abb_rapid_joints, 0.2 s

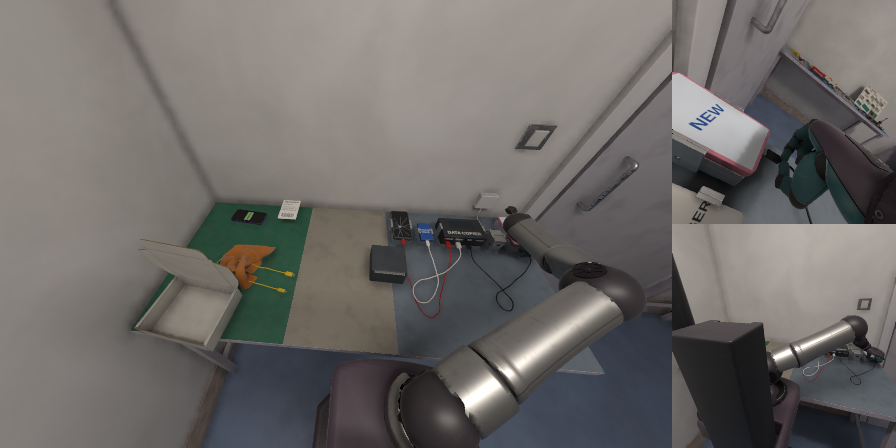R joints 57 73 45 58 79 -62 -78, 572 -512 32, 4 -18 -98, -2 -98 18, 0, tips 17 38 107, 19 52 109, 7 45 63, -10 43 55, -23 42 50. Torso joints 663. Base. Camera 21 159 729, 68 7 -73, 10 -100 0
MoveAbsJ [56.6,72.9,45.0,58.2,78.6,-61.9,-77.9], vmax, fine, tool0;
g_MoveTo 0.0;
Set_thumb [16.7,38.3,106.6];
Set_index [19.0,51.7,108.6];
Set_middle [6.7,45.2,62.6];
Set_ring [-10.4,43.2,55.3];
Set_little [-22.6,41.8,50.4];
Set_torso [663.3];
Set_base [0.0,0.0,0.0];

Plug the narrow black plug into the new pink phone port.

MoveAbsJ [56.1,72.9,45.1,57.7,78.8,-62.2,-78.1], vmax, fine, tool0;
Set_thumb [21.7,62.8,88.1];
Set_index [25.0,29.2,88.1];
Set_middle [6.6,45.2,62.4];
Set_ring [-10.8,42.7,55.8];
Set_little [-22.2,41.7,50.3];
